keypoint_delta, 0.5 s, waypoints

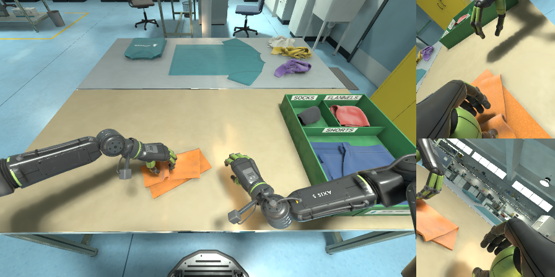R 82 552 313, -21 84 51, -32 -55 77, 35, tips 15 22 125, 21 71 125, 4 71 125, -12 72 122, -28 74 109. L -165 576 333, 2 100 0, -93 2 -38, 35, tips 15 -23 124, 21 -72 125, 4 -73 125, -13 -73 122, -27 -75 109. Base. Head 0 50. Camera 1438, 0 77 64, 100 0 0

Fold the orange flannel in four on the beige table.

R481513482493494513494495503t500500500m500499500r500499500l500499500 L506534501488498499499501495t500501500i500500500m500500500r500500500l500500500 B500500500
